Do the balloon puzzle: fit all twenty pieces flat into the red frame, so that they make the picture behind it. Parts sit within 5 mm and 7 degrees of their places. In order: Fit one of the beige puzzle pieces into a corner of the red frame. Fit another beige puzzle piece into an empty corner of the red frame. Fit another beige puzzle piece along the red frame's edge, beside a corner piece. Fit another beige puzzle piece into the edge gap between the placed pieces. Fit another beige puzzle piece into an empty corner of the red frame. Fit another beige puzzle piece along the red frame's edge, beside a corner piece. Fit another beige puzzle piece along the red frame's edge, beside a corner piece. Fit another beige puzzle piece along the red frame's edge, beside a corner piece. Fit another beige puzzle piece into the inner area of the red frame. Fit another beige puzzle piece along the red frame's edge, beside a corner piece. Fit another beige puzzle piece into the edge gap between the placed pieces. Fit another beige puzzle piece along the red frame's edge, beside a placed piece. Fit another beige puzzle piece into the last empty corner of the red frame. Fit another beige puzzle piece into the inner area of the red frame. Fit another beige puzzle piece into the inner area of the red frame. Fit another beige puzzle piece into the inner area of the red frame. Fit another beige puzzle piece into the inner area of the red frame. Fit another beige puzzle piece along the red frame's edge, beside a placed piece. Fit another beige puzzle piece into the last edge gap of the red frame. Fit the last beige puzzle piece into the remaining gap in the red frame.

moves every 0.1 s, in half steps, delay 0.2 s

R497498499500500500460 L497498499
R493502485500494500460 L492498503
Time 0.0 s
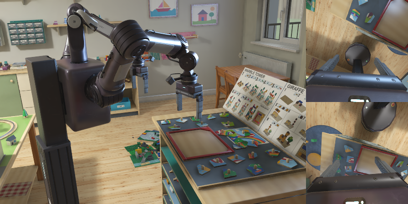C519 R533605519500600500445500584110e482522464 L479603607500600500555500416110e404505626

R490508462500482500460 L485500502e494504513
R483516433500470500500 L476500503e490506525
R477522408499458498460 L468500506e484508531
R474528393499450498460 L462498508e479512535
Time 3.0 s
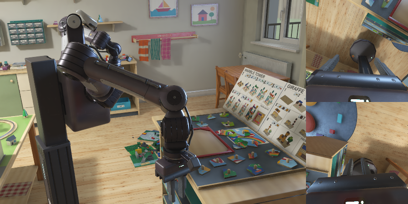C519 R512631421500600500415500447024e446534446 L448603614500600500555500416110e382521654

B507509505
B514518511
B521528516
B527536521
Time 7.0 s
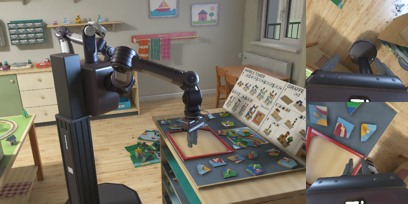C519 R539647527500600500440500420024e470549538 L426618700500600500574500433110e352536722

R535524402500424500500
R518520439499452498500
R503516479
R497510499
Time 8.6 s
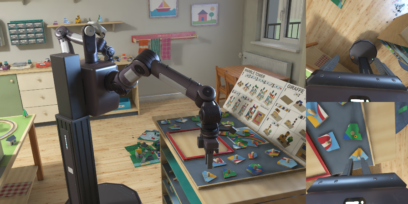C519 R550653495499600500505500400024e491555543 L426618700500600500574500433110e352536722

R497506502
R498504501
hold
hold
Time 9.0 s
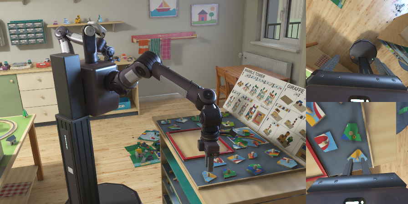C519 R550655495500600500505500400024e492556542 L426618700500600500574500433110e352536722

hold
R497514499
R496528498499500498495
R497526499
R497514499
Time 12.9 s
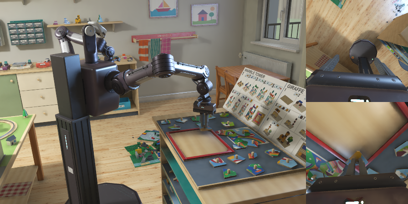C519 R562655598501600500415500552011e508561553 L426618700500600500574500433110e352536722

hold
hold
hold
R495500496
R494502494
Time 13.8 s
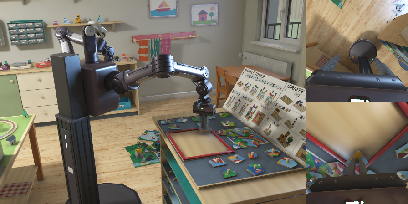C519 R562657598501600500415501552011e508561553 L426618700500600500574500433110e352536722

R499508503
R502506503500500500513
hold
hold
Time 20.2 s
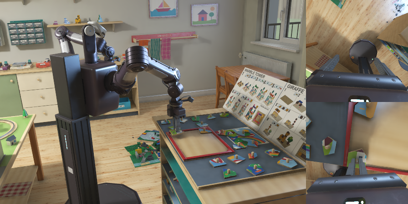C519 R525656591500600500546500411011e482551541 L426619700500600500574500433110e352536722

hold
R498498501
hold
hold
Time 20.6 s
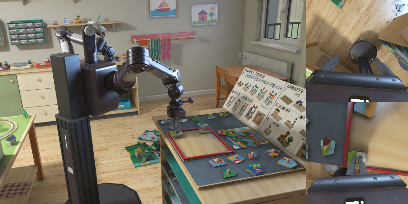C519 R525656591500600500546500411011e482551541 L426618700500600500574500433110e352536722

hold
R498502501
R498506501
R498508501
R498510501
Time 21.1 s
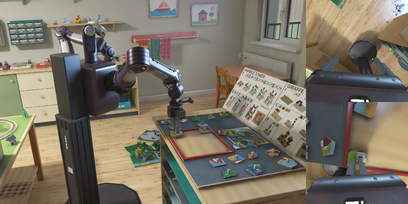C519 R525657591500600500546500411011e483551541 L426618700500600500574500433110e352536722

R494510502
R491506501500500500513
hold
hold
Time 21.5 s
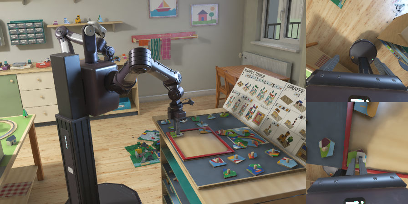C519 R524659592500600500546500411011e484552541 L426618700500600500574500433110e352536722

hold
hold
hold
hold
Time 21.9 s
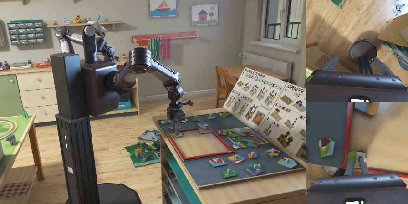C519 R524660592500600500546500411024e484552541 L426618700500600500574500433110e352536722

hold
R498478501
R499462503
R512468516500498500500
R530486536500494500500
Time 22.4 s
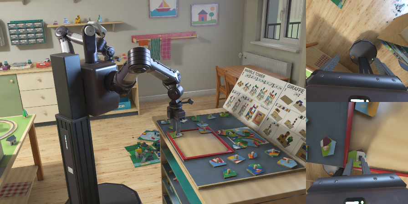C519 R524655592500600500546500411024e482550541 L426618700500600500574500433110e352536722

R552496555500492500500
R566500570500490500500
R569500575500488500500
R569498575499488498500
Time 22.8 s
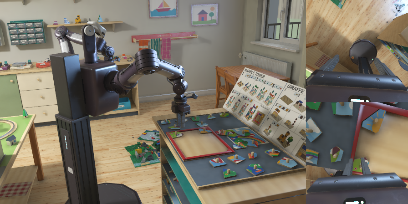C519 R535654603500600500551500414024e497556545 L426618700500600500574500433110e352536722

R557496563499490498500
R543498549500494500500e554540539
R537496540502496499500e532490546
R537496540501494497500e522452560
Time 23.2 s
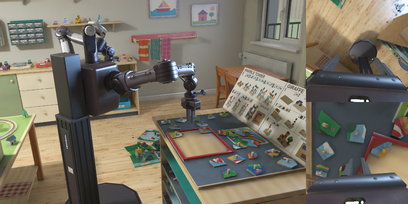C519 R549654617499600500557500418024e514569554 L426618700500600500574500433110e352536722

R549496554501492497500e523434585
R564498571500490500500
R572498580500488500500
R576500582502486499500
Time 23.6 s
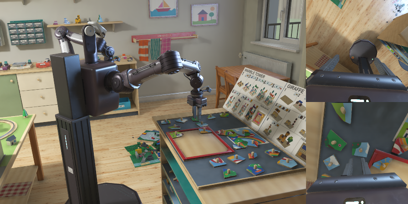C519 R560653628500600499561500421024e519557572 L426618700500600500574500433110e352536722

R573498577502488499500e526504607
R564496571502490499500
R549498554502492499500
R534498538501494497500
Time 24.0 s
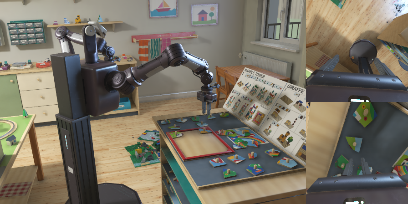C519 R576654646499600500568500427024e525556596 L426618700500600500574500433110e352536722

R519502519
R505510504
R499512498500500500500
R499508498
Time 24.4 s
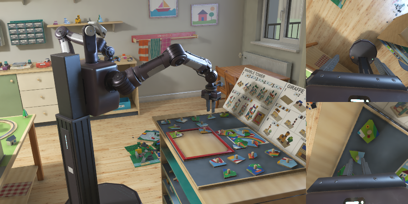C519 R581655651500600500570500429024e526558604 L426618700500600500574500433110e352536722

R499504498
hold
hold
hold
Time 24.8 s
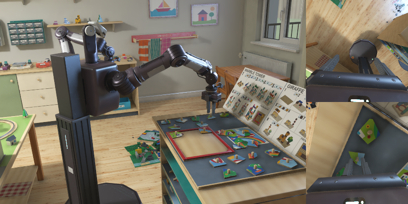C519 R582657651500600500570500429024e526559604 L426618700500600500574500433110e352536722

hold
R497510499
R496522498500500500495
R496522498
R497512499
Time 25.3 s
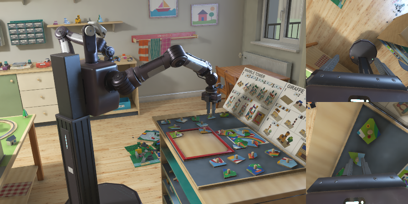C519 R581659651500600500570500429024e527560605 L426618700500600500574500433110e352536722

R497504499
hold
hold
R497498499502500499481
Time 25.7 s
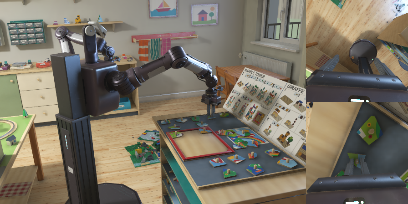C519 R581661651500600500570500429019e527561605 L426618700500600500574500433110e352536722

hold
hold
hold
hold
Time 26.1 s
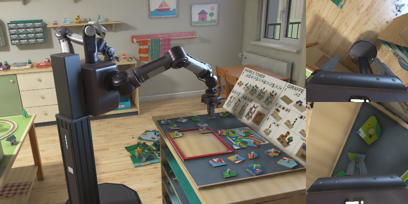C519 R581661651500600500570500429011e527561604 L426618700500600500574500433110e352536722

hold
R497476499
R495456496500498500500
R484452482499488498500
R466460462499476498500
R450472440498462501500
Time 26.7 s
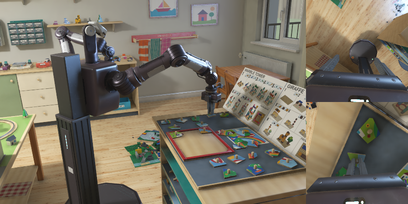C519 R580655649501600500573500432011e525557601 L426619700500600500574500433110e352536722

R439484423498452501500e478480414
R431494414500446500500
R427498411500442500500
R427498411498442501500
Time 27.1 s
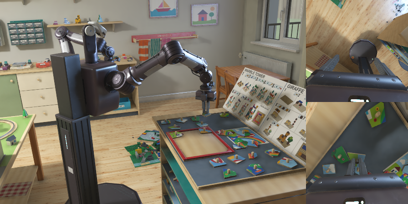C519 R568651634501600500592499460011e520552581 L426618700500600500574500433110e352536722

R427498411498442501500
R426498410498442501500
R427498411498442501500e431476437
R433498417498448501500e425462457
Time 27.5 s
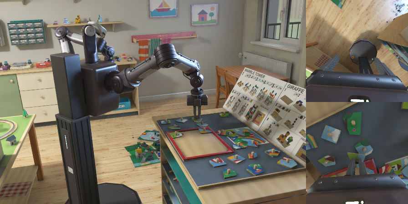C519 R552651615501600501600499504011e508552560 L426618700500600500574500433110e352536722

R441498426498454501500e428464470
R456506445498466501500
R470512464500478500500
R484520482500488500500
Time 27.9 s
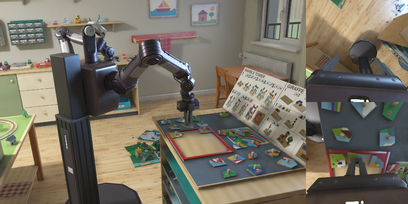C519 R539652599500600500592500538011e493545552 L426618700500600500574500433110e352536722

R493522493
R499518498
R500510500
hold
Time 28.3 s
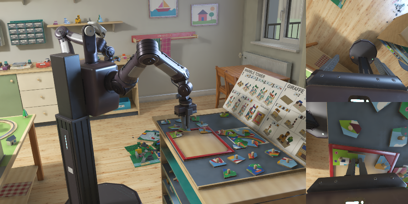C519 R537656597500600500590500543011e493545551 L426618700500600500574500433110e352536722

hold
hold
R497502499
R497506499
R497508499
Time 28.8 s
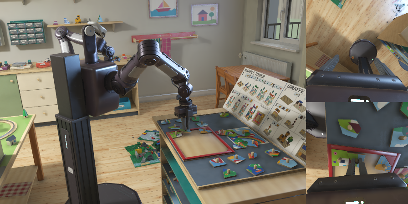C519 R538657597500600500590500543011e493546551 L426618700500600500574500433110e352536722

R497510499
R494508502
R491504501500502500513
R491502501
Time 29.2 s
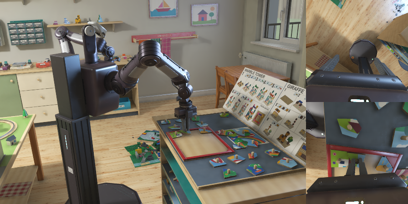C519 R537659597500600500590500543011e495547551 L426618700500600500574500433110e352536722

hold
hold
hold
hold
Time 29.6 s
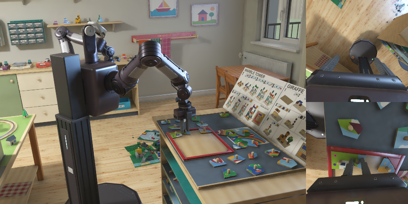C519 R536660597500600500591500542024e495547551 L426618700500600500574500433110e352536722

R498476501
R498460504
R498468523499498498500
R497484547499494498500
R498494579500492500500
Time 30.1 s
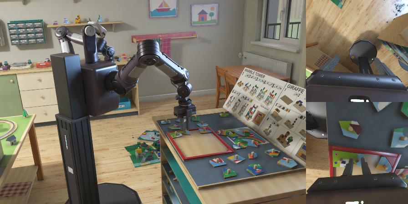C519 R536655598500600500591500542024e493545552 L426618700500600500574500433110e352536722

R499498603500490500500
R500500612500488500500
R498498613500490500500e569512575
R497496604502490499500e550492586
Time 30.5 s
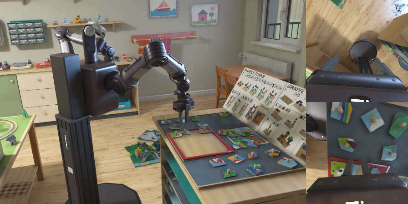C519 R537654617500600500587500549024e507551560 L426618700500600500574500433110e352536722

R495496593502490499500
R496498571503492501500
R497500547
R500506522502498499500
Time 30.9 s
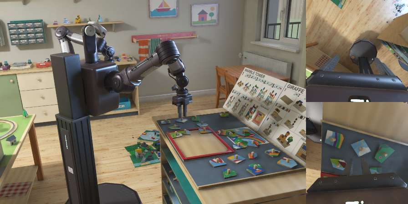C519 R536654638500600499584500554024e516548577 L426618700500600500574500433110e352536722

R499512506
R497512499
R499508498
hold
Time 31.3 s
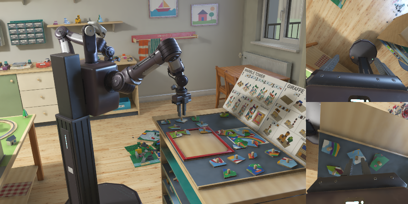C519 R536656642500600500583500556024e517548580 L426618700500600500574500433110e352536722

hold
hold
R497512499
R497524499500500500495
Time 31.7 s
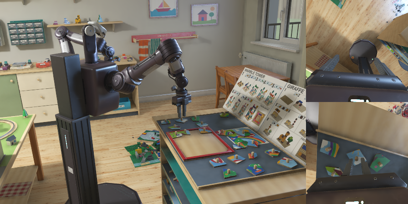C519 R537657642500600500583500556024e517549580 L426618700500600500574500433110e352536722

R499520498
R499512498
hold
hold
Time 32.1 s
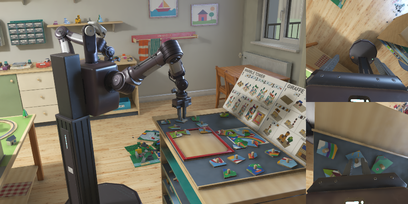C519 R537661642500600500583500556024e519550582 L426618700500600500574500433110e352536722

R497498499500500500481
hold
hold
hold
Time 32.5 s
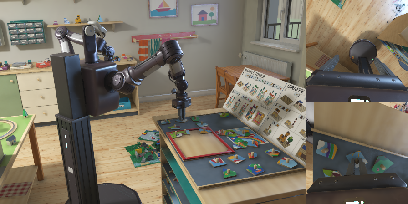C519 R537661642500600500583500556011e519550582 L426618700500600500574500433110e352536722

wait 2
R497478499
R498458497500502500500
R500454488500516500500
R504460476500534500500
R510474463500554500500
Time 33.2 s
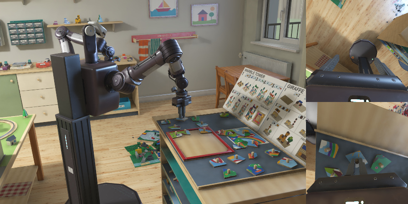C519 R537656642500600500584500554011e516548578 L426618700500600500574500433110e352536722

R511486455500570500500
R513494449499578498500
R514496448497582499500
R513498446498582501500
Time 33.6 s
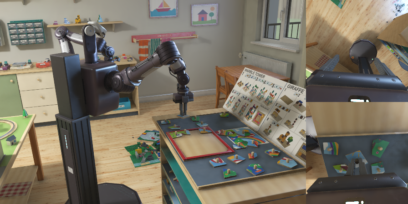C519 R539651634500600501599500512011e514552567 L426618700500600500574500433110e352536722

R512498448500582500500e484514463
R513498446499582498500e478504466
R513498446499582498500e480508468
R512498448500582500500e475494476
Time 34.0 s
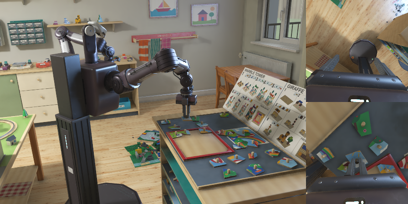C519 R542651622500600500587500451011e510556558 L426618700500600500574500433110e352536722

R512498448500582500500e473482484
R513498446499582498500e477490482
R513498449499580498500
R511498450500576500500
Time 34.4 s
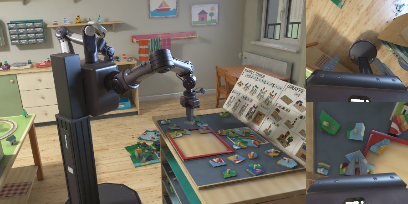C519 R546651610500600500541500409011e504555553 L426618700500600500574500433110e352536722

R510500456500566500500
R506504468500550500500
R503512479498534501500
R501518490497516499500
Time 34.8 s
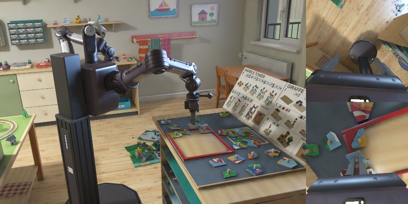C519 R549651600500600500489500401011e501555549 L426618700500600500574500433110e352536722

R499522498499504498500
R497516499
R497508499
hold
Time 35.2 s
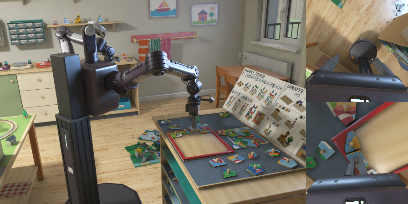C519 R549656599500600499477500403011e502557549 L426618700500600500574500433110e352536722

R496502500
hold
hold
hold
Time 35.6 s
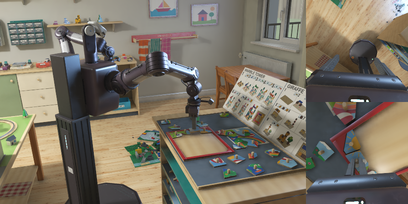C519 R549657599500600500478500403011e502557549 L426618700500600500574500433110e352536722

R497500499
R498504501
R498508501
R497510499
R497510499
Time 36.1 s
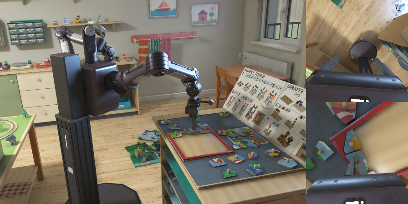C519 R549658599500600500478500402011e503558549 L426618700500600500574500433110e352536722

R497506502500500500513
hold
R498498501
hold
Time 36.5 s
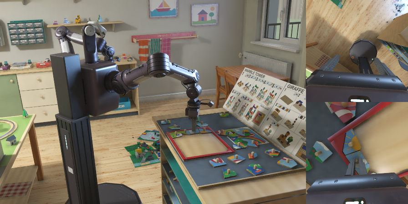C519 R549660599500600500478500403011e503559549 L426618700500600500574500433110e352536722

hold
hold
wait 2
R497478499
R498460504
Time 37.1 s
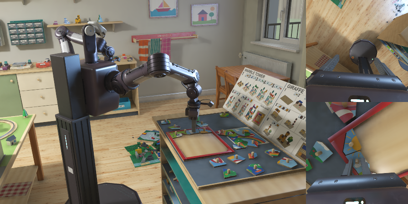C519 R549660599500600500478500403024e503559549 L426618700500600500574500433110e352536722

R502466525
R505484549
R509496563
R511498569e551540532
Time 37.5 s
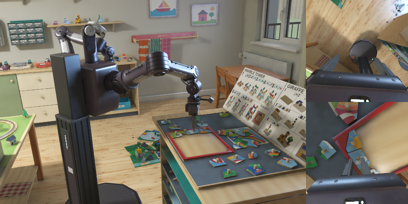C519 R549654603500600500478500402024e505560550 L426618700500600500574500433110e352536722

R512498571e547520544
R510496572e535476563
R510496579502500499500e525442584
R512498585e523446592
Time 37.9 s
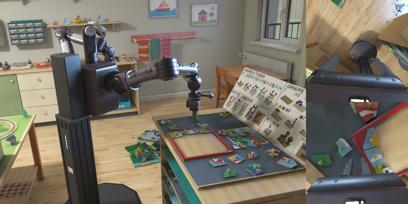C519 R553654618500600499477499403024e515562560 L426618700500600500574500433110e352536722

R513498591e528474589
R515498595e528486589
R511500581e519490578
R505498556
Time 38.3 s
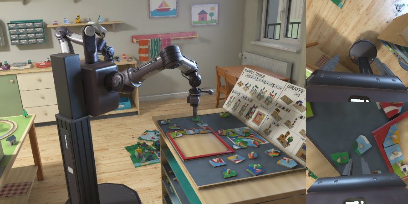C519 R556654637500600500477500403024e521554580 L426618700500600500574500433110e352536722

R502502529
R499510510
R498514501
R499510498
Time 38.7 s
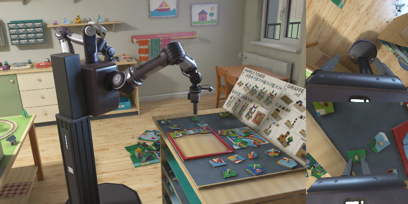C519 R558655648500600500477500403024e523554588 L426618700500600500574500433110e352536722

hold
hold
R497512499
R497524499500500500495
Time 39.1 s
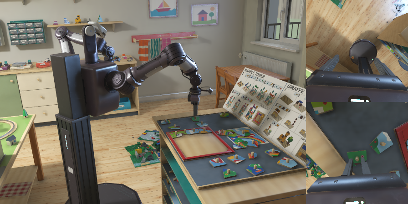C519 R558657648500600500477500403024e523554589 L426618700500600500574500433110e352536722

R499522498
R499512498
hold
hold
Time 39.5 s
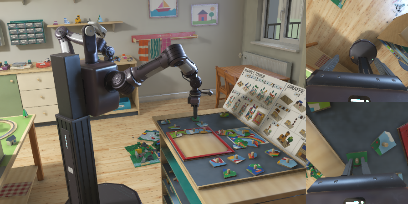C519 R558661648500600500478500403024e524556590 L426618700500600500574500433110e352536722

hold
R497498499500500500481
hold
hold
